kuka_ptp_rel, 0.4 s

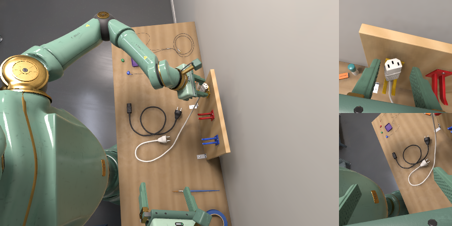R joints 66 42 -37 118 -103 105 -26, 359 -95 503, -9 73 -68, 90 -24 -37, 110. L joints 60 49 -62 117 62 -92 -93, 542 226 350, 72 -1 -69, -3 -100 -1, 46. Torso joints 514. Camera 368 -55 1075, 5 27 -96, 99 -15 1

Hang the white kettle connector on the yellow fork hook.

R: PTP_REL {A1 -0.01, A2 0.01, A3 0.01, A4 0.05, A5 0.00, A6 -0.01, A7 0.04}
L: PTP_REL {A1 0.24, A2 0.32, A3 0.12, A4 0.87, A5 0.66, A6 -0.80, A7 0.60}
L: GRIP(51.6)
